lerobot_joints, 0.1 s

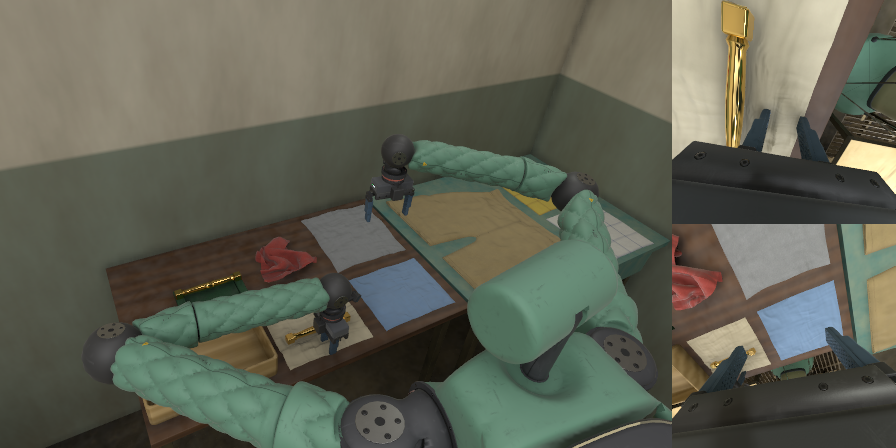R joints 98 38 -84 106 -82 98 -110, 734 -93 260, 0 0 -100, 0 -100 0, 110. L joints 81 51 -95 135 77 -86 4, 522 146 14, 0 0 -100, -99 -15 0, 38. Torso joints 585. Camera -224 486 1073, 72 -32 -62, -35 -93 7
{"right_j1.pos": 97.6, "right_j2.pos": 37.6, "right_j3.pos": -84.3, "right_j4.pos": 106.3, "right_j5.pos": -81.6, "right_j6.pos": 98.1, "right_j7.pos": -110.4, "right_grip.pos": 100, "left_j1.pos": 80.9, "left_j2.pos": 50.7, "left_j3.pos": -95.1, "left_j4.pos": 135.3, "left_j5.pos": 76.9, "left_j6.pos": -85.7, "left_j7.pos": 4.0, "left_grip.pos": 35, "t1.pos": 585.2}

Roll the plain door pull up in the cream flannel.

{"right_j1.pos": 97.6, "right_j2.pos": 37.6, "right_j3.pos": -84.3, "right_j4.pos": 106.4, "right_j5.pos": -81.6, "right_j6.pos": 98.1, "right_j7.pos": -110.4, "right_grip.pos": 100, "left_j1.pos": 82.3, "left_j2.pos": 51.3, "left_j3.pos": -93.7, "left_j4.pos": 136.0, "left_j5.pos": 79.3, "left_j6.pos": -86.8, "left_j7.pos": 3.9, "left_grip.pos": 28, "t1.pos": 585.4}
